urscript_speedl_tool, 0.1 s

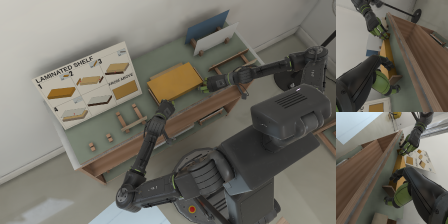R 264 1175 626, -34 82 47, -86 -7 -51, 54, tips 15 13 124, 23 81 125, 6 81 125, -10 40 63, -21 39 59. L 34 1173 490, -29 81 51, -79 10 -61, 54, tips 15 -12 124, 24 -82 125, 6 -81 125, -10 -40 63, -21 -39 58. Base. Camera 1222, 5 93 37, 100 -5 0

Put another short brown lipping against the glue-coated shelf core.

speedl(in_tool([0.020, 0.008, -0.026, -0.29, 0.07, 0.21]), a=5) # right
rq_move(113) # right
set_thumb([0.000, 0.000, 0.000]) # right
set_index([0.000, 0.000, 0.000]) # right
set_middle([0.000, 0.000, 0.000]) # right
set_ring([0.001, -0.001, 0.015]) # right
set_little([0.000, 0.000, 0.000]) # right
speedl(in_tool([0.011, 0.000, -0.019, 0.25, 0.08, -0.08]), a=5) # left
rq_move(110) # left
set_thumb([0.000, 0.000, 0.000]) # left
set_index([0.000, 0.000, 0.000]) # left
set_middle([0.000, 0.000, 0.000]) # left
set_ring([0.000, 0.001, 0.013]) # left
set_little([0.000, 0.000, 0.000]) # left
set_base([0.000, 0.000, 0.00])
